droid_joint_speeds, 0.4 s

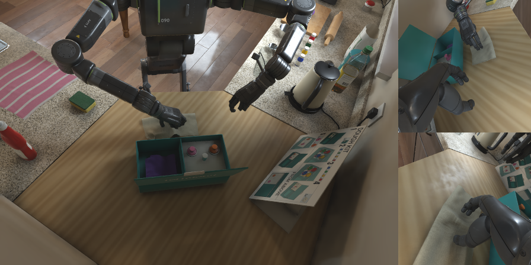R joints 75 39 -95 95 103 -45 -45, 425 -64 22, 0 2 -100, 1 100 2, 57, tips 15 11 125, 24 83 126, 6 83 125, -10 40 66, -21 39 60. L joints 102 59 -110 100 120 -50 -44, 453 214 143, -1 0 -100, -29 96 0, 44, tips 15 -17 124, 24 -76 126, 6 -76 125, -10 -40 66, -22 -39 59. Torso joints 393. Base. Camera 1045 -199 988, -49 22 -85, 22 97 12

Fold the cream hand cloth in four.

[-0.03, 0.00, 0.00, -0.02, -0.01, 0.01, -0.02, 0.40, 0.000, 0.000, 0.000, 0.000, 0.000, 0.000, 0.000, 0.000, 0.000, 0.000, 0.000, 0.000, 0.000, 0.000, 0.000, 0.00, 0.00, 0.00, 0.00, 0.00, 0.00, 0.00, 0.55, 0.000, 0.000, 0.000, 0.000, 0.000, 0.000, 0.000, 0.000, 0.000, 0.000, 0.000, 0.000, 0.000, 0.000, 0.000, 0.000, 0.000, 0.000, 0.000]
